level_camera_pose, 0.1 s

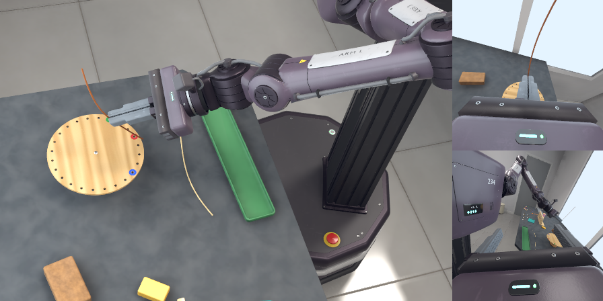R 107 943 1271, 27 7 -96, -89 -38 -27, 110. L -66 1036 747, -91 39 -11, -22 -25 94, 1. Camera 2115, 9 83 55, 99 -11 0
R527736568527507404411462473110 L484759437409539489478475594001

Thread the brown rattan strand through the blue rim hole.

R527736568527507404412462473110 L482758436405531497491481598000
